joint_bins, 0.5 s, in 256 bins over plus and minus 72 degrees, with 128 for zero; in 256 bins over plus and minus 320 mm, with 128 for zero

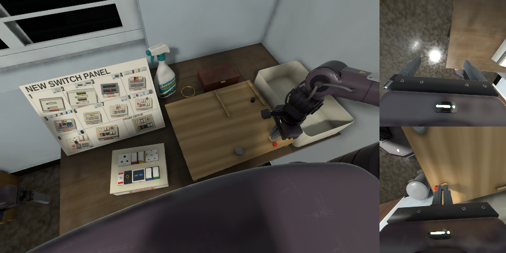R joints 93 99 -118 119 -68 -12 32, 291 -426 104, 0 0 -100, 97 -24 0, 4. L joints 94 92 -113 115 -73 -8 112, 332 420 127, 0 0 -100, 0 -100 0, 110. Torso joints 743. Base. Head -20 60. Camera 115 -23 697, 47 -17 -87, -34 -94 0

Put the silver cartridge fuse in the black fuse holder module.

127 97 124 147 128 120 175 0 128 128 128 128 128 128 128 255 128 128 128 128 128 128
